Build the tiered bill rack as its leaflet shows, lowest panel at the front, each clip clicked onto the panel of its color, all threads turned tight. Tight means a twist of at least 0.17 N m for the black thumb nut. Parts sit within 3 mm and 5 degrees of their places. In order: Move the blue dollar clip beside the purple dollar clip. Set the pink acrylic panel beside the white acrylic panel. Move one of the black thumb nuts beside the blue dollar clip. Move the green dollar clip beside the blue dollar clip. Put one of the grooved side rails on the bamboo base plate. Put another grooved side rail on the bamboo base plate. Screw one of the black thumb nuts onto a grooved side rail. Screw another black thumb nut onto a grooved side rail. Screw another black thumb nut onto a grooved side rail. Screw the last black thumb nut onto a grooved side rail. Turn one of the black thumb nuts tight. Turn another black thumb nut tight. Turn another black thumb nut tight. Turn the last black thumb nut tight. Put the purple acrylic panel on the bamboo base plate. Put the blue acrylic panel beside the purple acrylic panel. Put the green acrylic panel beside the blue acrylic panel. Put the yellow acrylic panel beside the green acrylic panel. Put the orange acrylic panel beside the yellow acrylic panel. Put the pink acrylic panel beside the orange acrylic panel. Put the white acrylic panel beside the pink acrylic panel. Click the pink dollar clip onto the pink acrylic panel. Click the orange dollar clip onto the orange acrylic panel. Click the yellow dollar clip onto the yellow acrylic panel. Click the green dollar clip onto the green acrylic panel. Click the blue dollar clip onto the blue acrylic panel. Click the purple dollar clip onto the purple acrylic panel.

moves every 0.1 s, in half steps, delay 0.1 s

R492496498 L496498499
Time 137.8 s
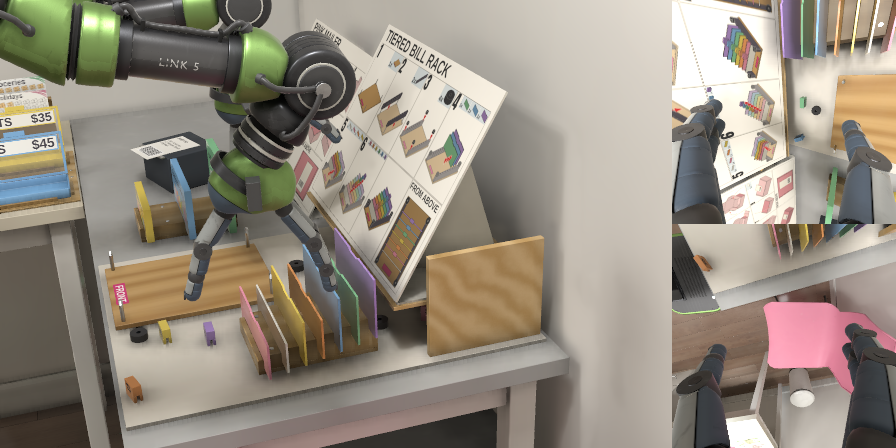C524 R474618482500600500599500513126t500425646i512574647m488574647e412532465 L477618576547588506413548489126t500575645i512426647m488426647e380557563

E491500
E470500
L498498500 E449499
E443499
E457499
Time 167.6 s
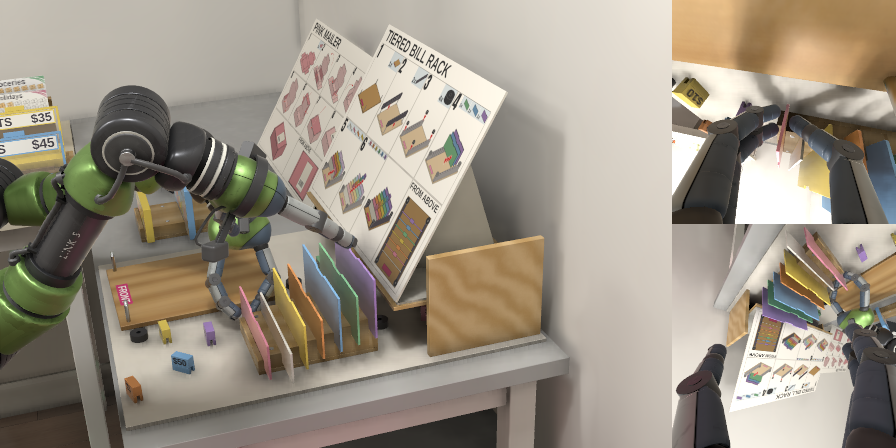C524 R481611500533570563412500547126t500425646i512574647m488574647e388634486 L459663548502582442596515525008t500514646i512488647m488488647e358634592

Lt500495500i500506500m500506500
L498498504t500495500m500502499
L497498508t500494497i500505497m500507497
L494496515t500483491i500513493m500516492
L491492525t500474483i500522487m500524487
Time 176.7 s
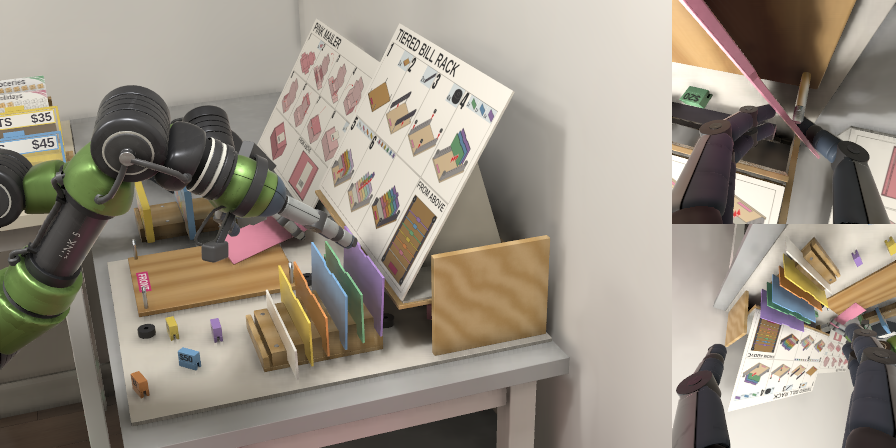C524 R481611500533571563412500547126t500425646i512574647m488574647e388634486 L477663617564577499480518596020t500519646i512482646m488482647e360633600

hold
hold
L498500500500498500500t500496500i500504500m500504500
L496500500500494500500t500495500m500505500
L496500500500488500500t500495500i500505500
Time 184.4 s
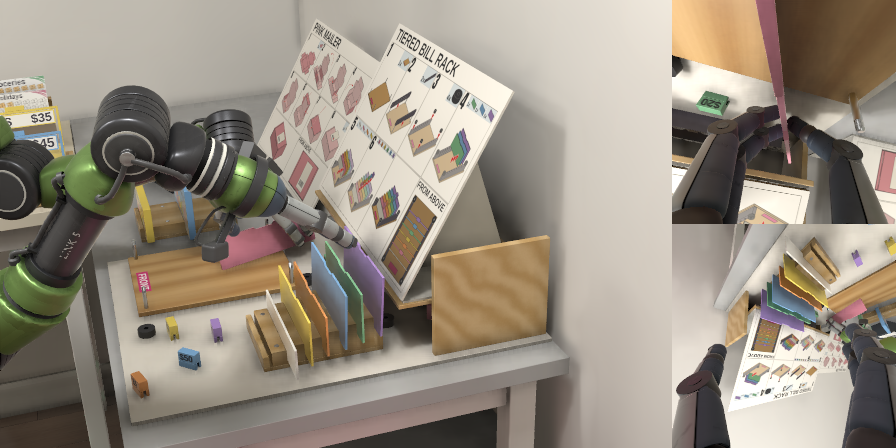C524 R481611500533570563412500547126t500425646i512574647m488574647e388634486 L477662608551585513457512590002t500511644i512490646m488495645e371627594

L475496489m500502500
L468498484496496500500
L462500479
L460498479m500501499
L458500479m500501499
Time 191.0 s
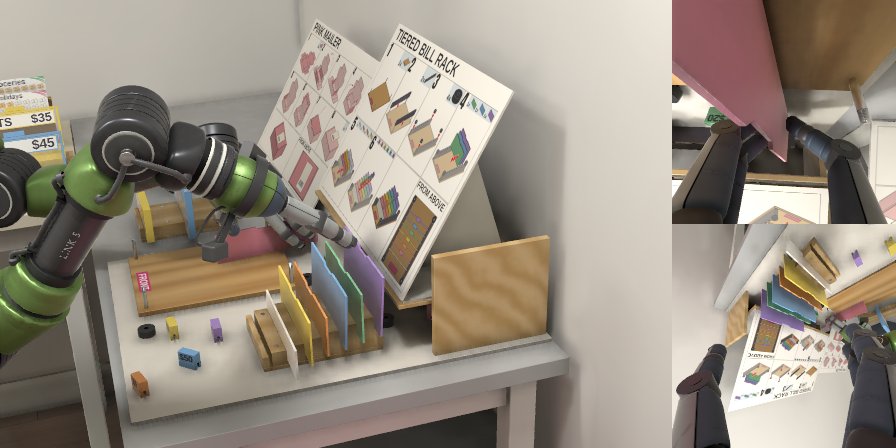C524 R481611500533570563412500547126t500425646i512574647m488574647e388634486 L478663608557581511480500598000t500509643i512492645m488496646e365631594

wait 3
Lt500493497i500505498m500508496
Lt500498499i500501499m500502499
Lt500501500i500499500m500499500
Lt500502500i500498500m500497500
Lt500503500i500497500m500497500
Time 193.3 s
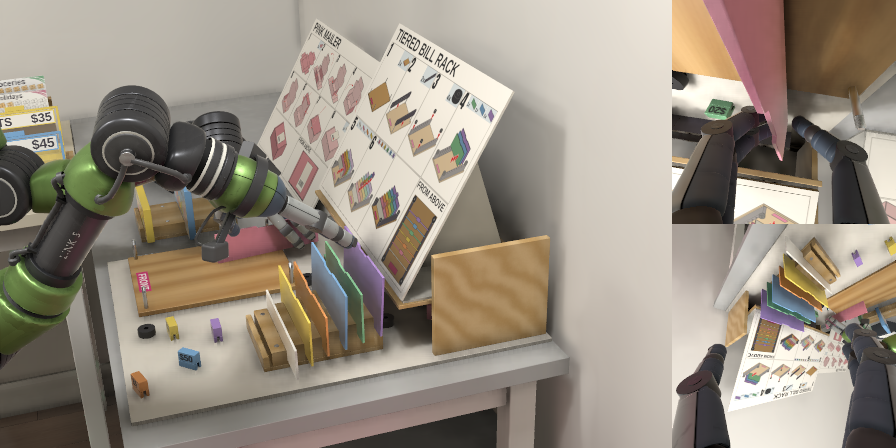C524 R481611500533570563412500547126t500425646i512574647m488574647e388634486 L477662607554584507471511595016t500517645i512484646m488484647e368629595

L494496499489488505500
hold
hold
hold
hold
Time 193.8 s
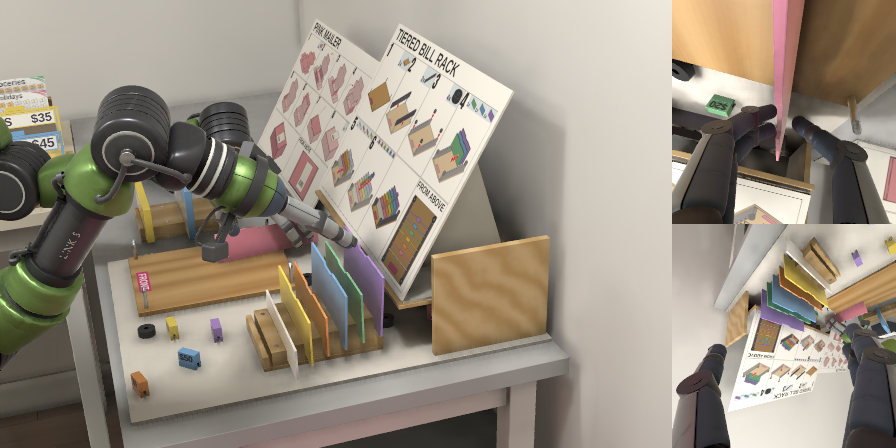C524 R481611500533570563412500547126t500425646i512574647m488574647e388634486 L476662607551586506464515592016t500517645i512484646m488484647e369628595

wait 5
L492498499
L482498496
L469500490
L460500485
L452500482500502500500
L450498480
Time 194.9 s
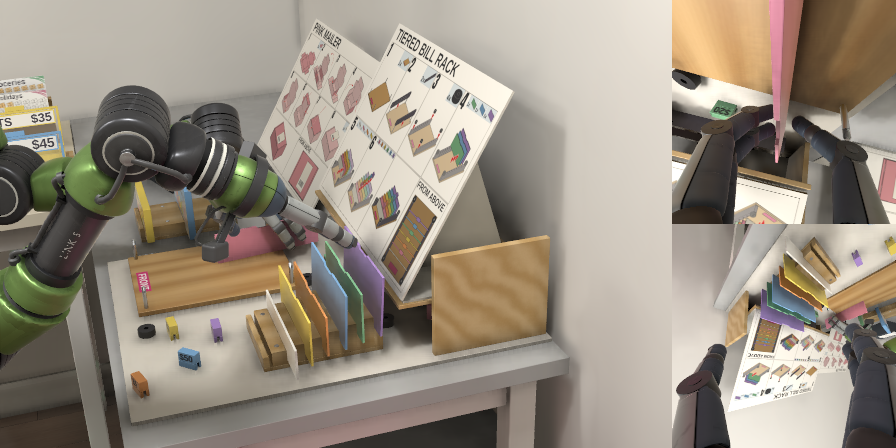C524 R481611500533570563412500547126t500425646i512574647m488574647e388634486 L472662606552585506464515592016t500517645i512484646m488484647e366630595

L450500482
L450500482
L450500482
L450498480
L452500482500502498500
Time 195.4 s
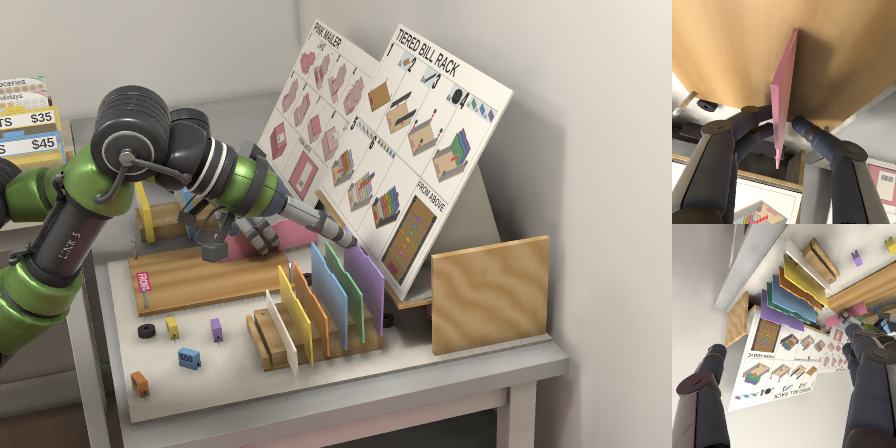C524 R481611500533570563412500547126t500425646i512574647m488574647e388634486 L461662601552585506465515592016t500517645i512484646m488484647e355635594

L454498482
L458500485500500496500
L463500487502500496500
L469500488503500492500
L473500491503500492500
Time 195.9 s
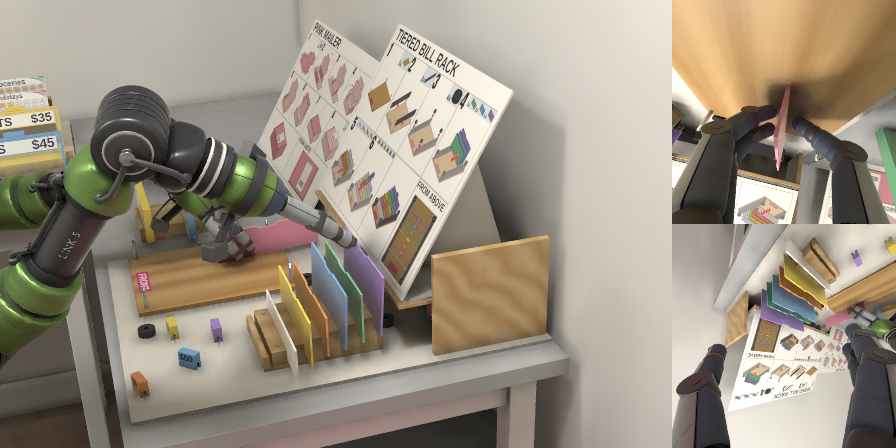C524 R481611500533570563412500547126t500425646i512574647m488574647e389634486 L452662597554584506466515593016t500517645i512484646m488484647e346638594

L479500493503498492500
L485498494
L490500497
hold
hold
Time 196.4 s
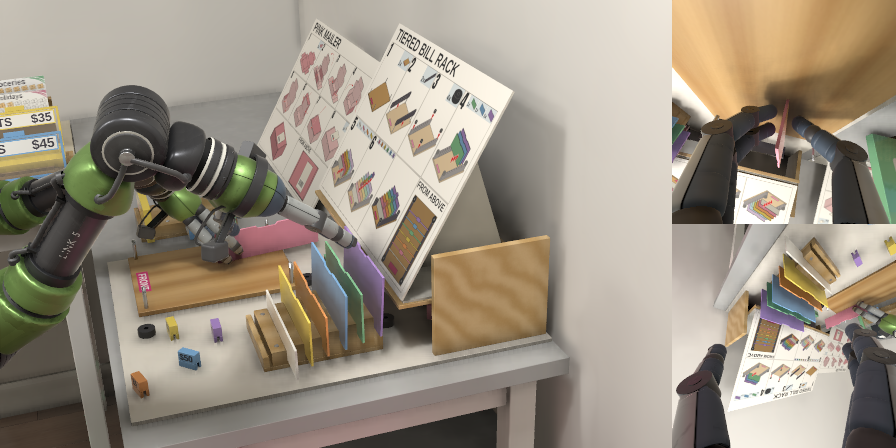C524 R481611500533570563412500547126t500425646i512574647m488574647e389634486 L448662596557582508466515593016t500517645i512484646m488484647e342639594

hold
Lt500496500i500503500m500505500
Li500504500
Lt500495500m500506500
Lt500495500i500504500m500506499
Lt500495500i500504500m500506499
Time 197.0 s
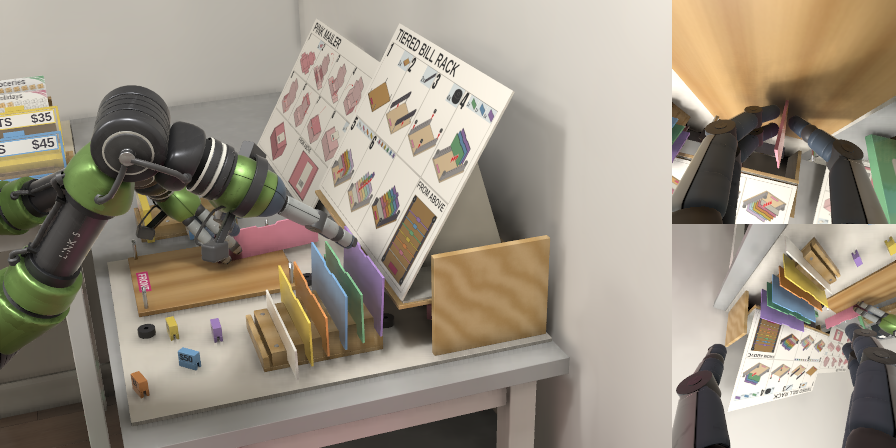C524 R481611500533570563412500547126t500425646i512574647m488574647e389634486 L448662596557582508466515593007t500512645i512488646m488489647e342639594

Lt500495500i500504500m500505500
Lt500495500i500504500m500505500
Lt500496498i500503499m500503499
Lt500485492i500512495m500511494
Lt500475484i500520490m500519489
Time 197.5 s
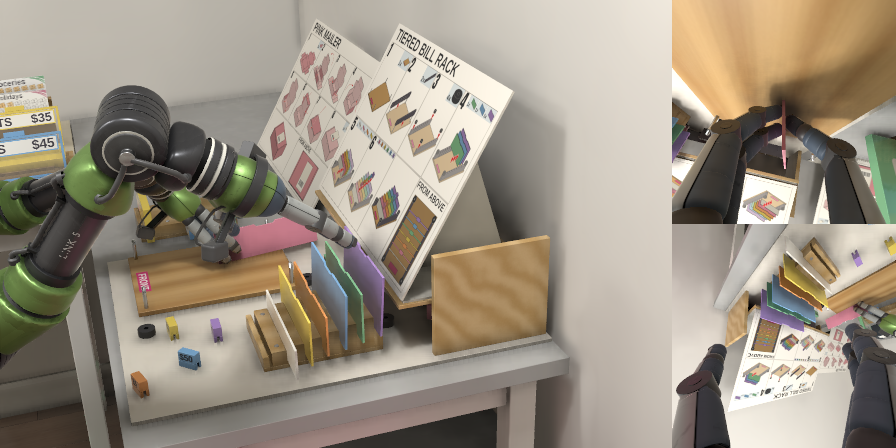C524 R481611500533570563412500547126t500425646i512574647m488574647e389634486 L448662596557582508466515593000t500508645i512491646m488493646e342639594

Lt500473482i500522488m500522487
Lt500473483i500522488m500523487
Lt500474484
L498496500
hold
L498494502
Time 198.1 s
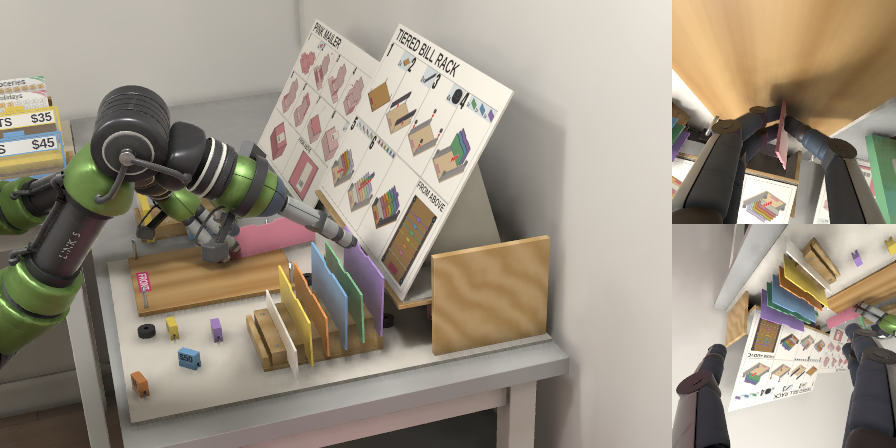C524 R481611500533570563412500547126t500425646i512574647m488574647e389634486 L448662596557582508466515593000t500506644i512492646m488494646e342639594

L498494502
hold
hold
hold
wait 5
R493502505500498500500t500503500i500497500m500497500 L501500506506500501500
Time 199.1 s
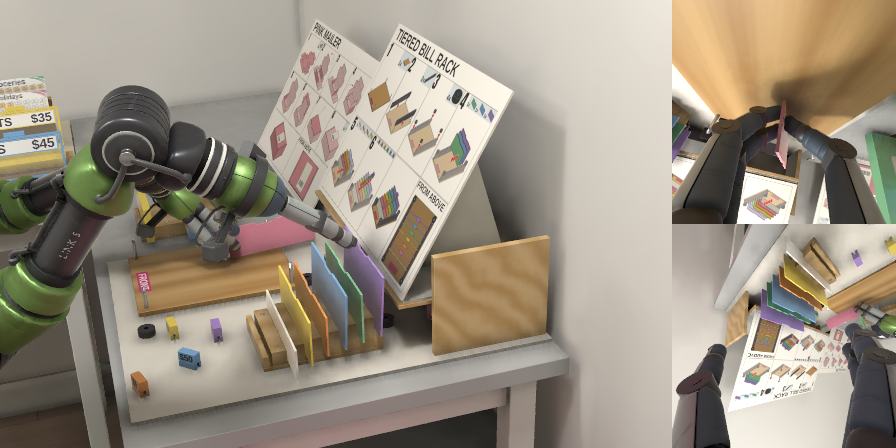C524 R481611500533570563412500547126t500425646i512574647m488574647e389634486 L449661596557582508466515593000t500506644i512492646m488494646e343639594

R487506510500496500500t500512500i500489500m500489500 L508500513510500501500
R477512519500492500500i500488500m500488500 L519500523514500504500
R471518527500490500500t500511500i500489500m500489500 L532500532512500503500
R464524534500486500500t500510499i500490499m500490499 L544498536t500475485i500522488m500524486
R457530539500484500500t500511500i500489500m500489500 L552498535504500500500
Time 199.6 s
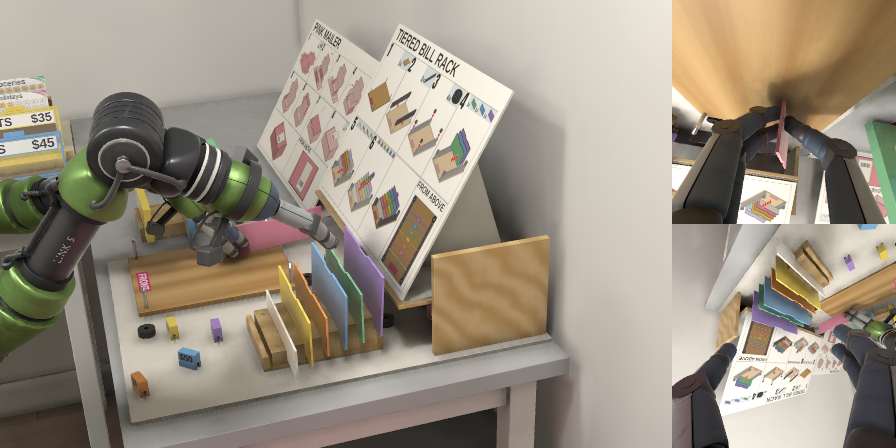C524 R476615504529571565409500542103t500440646i512559647m488559647e384636488 L454662601555582514466507594000t500506644i512492646m488494646e348637594

R452532543498482500500t500511500i500489500m500489500 L555498529
R452532543498482500500t500512500i500488500m500488500 L553498525
R452532543500482500500t500511500i500489500m500489500 L554498521
R452532543500482500500t500511500i500489500m500489500 L554498521500502500500
R452532543500482500500t500511500i500488500m500488500 L556498523
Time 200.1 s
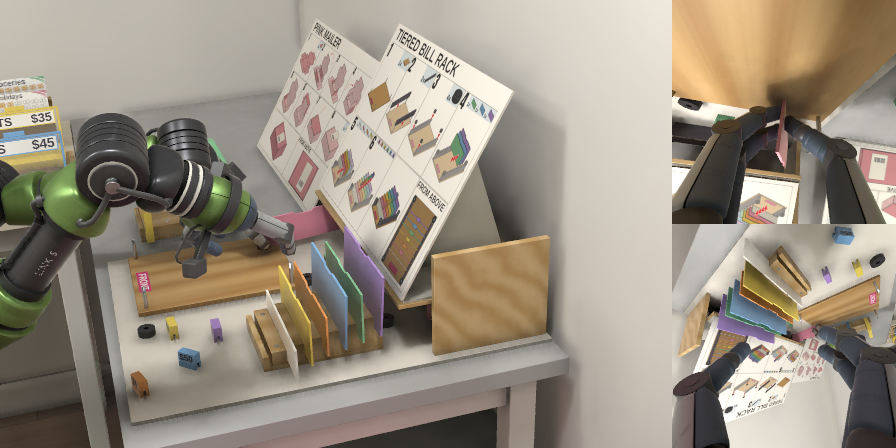C524 R467621513521571567405500530072t500455646i512544647m488544647e376639490 L465662606555582515466506594000t500506644i512492646m488494646e356635594

R452532543500482500500t500512500i500488500m500488500 L555498527500504500500
R452532543500480500500t500512500i500488500m500488500 L553496531500508498500
R452534543500480500500t500512500i500488500m500488500 L548496534500514498500
R452532543500482500500i500492500m500492500 L541498541500520498500
R452532543500482500500t500510497i500492498m500492498 L535498543500526500500
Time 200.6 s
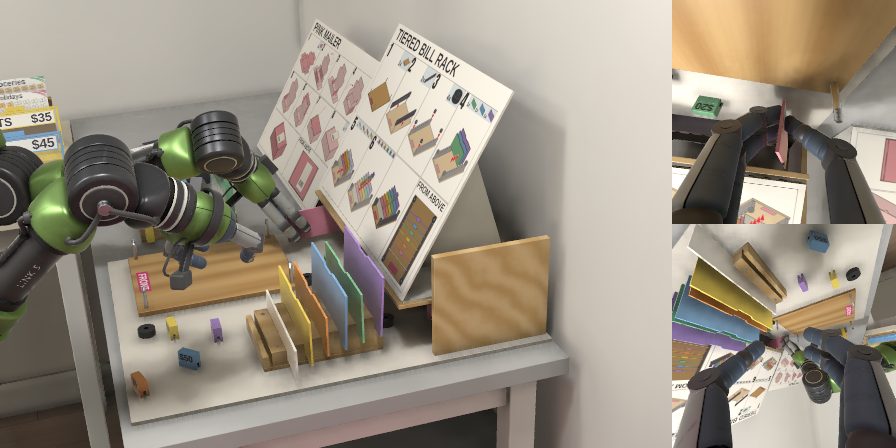C524 R457629522512571569401500516039t500472646i512528647m488528647e365641493 L477662612556582511471506596000t500506644i512492646m488494646e366630595

R452532543500482500500t500504500i500497500m500497500 L525498539500526498500
R452532543500482500500t500509497i500493498m500493498 L516496530500522498500
R452532543500482500500t500520492i500484495m500484495 L506498519
R453534541500482500500t500504499i500497499m500497499
R453534541500482500500t500512496i500490497m500490497 L498498502500502500500
